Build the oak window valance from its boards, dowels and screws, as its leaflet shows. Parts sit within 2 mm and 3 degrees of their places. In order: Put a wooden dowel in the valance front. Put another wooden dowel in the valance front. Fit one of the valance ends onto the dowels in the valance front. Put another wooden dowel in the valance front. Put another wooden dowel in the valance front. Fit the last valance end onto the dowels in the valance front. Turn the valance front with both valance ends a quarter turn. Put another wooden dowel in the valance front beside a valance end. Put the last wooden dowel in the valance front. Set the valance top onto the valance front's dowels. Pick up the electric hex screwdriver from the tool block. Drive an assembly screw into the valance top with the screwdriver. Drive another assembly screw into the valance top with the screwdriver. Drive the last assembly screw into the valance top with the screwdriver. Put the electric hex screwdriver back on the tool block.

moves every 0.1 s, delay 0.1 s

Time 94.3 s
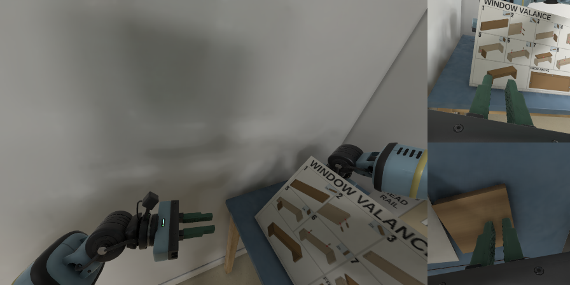C535 R614629341519598510456500590012e634548270 L499594296597517518518500402020e386609245

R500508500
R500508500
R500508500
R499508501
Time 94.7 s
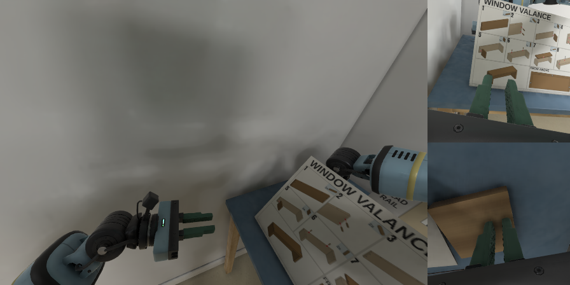C535 R614631341519598510456500590012e634549271 L499594296597517518518500402020e386609245

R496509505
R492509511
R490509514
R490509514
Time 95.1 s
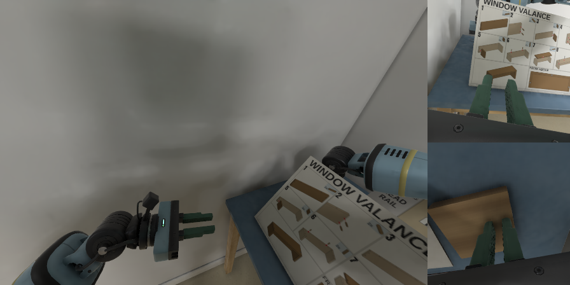C535 R612631345519598510456499590012e632549274 L499594296597517518518500402020e386609245

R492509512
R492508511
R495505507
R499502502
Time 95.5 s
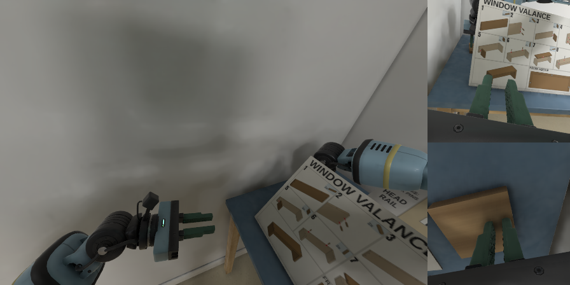C535 R608631349519598510456500590012e628550279 L499594296597517518518500402020e386609245

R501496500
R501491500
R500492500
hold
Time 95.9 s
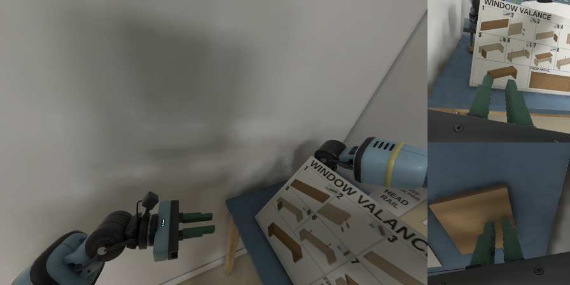C535 R608628349519598510456500590012e629549278 L499593296597517518518500402020e386609245

R500500500
hold
R500500500500500500540
R502499497500500500540
R504498495501500499540
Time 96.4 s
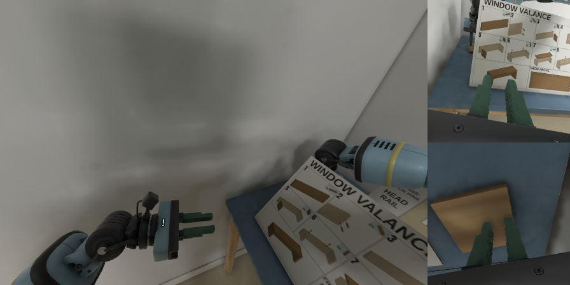C535 R608628349519598510456500590025e629549278 L499593296597517518518500402020e386609245

R506498493501500498540
R507498492501500497540
R507498492501500497540
R506498493501500498535
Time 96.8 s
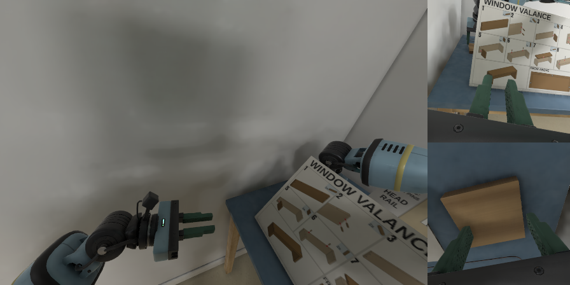C535 R611627345523597511456500590089e631548274 L499594296597517518518500402020e386609245

R505499495501500498500
R504499496
hold
hold
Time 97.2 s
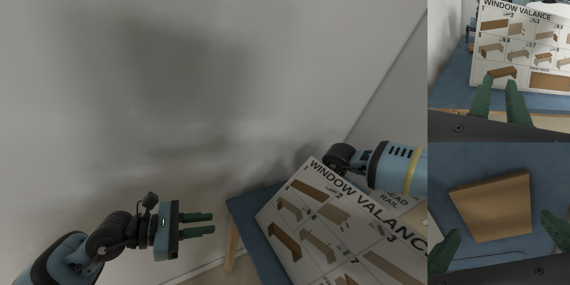C535 R613627343524596512456500590110e633548272 L499594296597517518518500402020e386609245

hold
R500510500
R500519500e496502506
R501519500
